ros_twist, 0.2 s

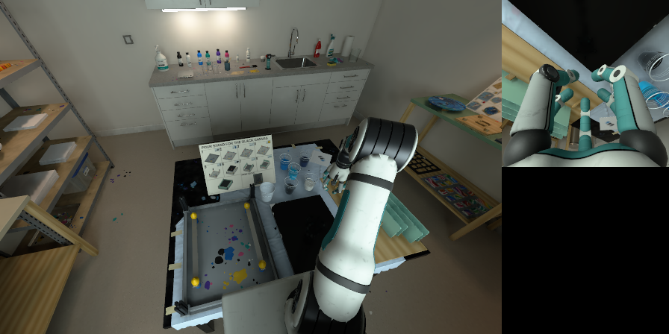R 525 -362 186, 0 0 -100, 98 -20 -1, 43, tips 0 -30 147, 28 -9 146, 18 24 146, -18 24 147, -28 -9 146. Base. Camera 22 166 915, 70 -16 -70, -23 -97 0

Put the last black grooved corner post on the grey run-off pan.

twist: {linear: {x: -0.049, y: -0.240, z: 0.009}, angular: {x: 0.03, y: 0.02, z: 0.46}}
gripper: {position: 0.044}
thumb: {thumb_x: 0.000, thumb_y: 0.000, thumb_z: 0.000}
index: {index_x: 0.000, index_y: 0.000, index_z: 0.000}
middle: {middle_x: 0.000, middle_y: 0.000, middle_z: 0.000}
ring: {ring_x: 0.000, ring_y: 0.000, ring_z: 0.000}
little: {little_x: 0.000, little_y: 0.000, little_z: 0.000}
cmd_vel: {linear: {x: 0.000, y: 0.000}, angular: {z: 0.00}}
